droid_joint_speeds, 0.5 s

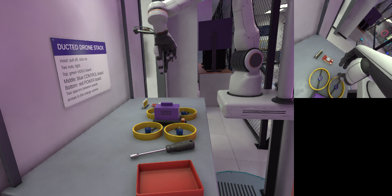R joints -28 4 108 -68 108 91, 487 74 1127, 0 -3 -100, -1 -100 3, 27, tips 21 42 177, 34 90 178, 9 90 178, -14 57 94, -30 55 85. Torso joints 562. Base. Camera 303 1012 1215, 28 -93 -25, -96 -27 -8

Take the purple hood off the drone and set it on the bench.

[0.00, 0.00, 0.00, 0.00, 0.00, 0.00, 0.80, 0.000, 0.000, 0.000, 0.000, 0.000, 0.000, 0.000, 0.000, 0.000, 0.000, 0.000, 0.000, 0.000, 0.000, 0.000, 0.000, -0.095, 0.146, 0.000]
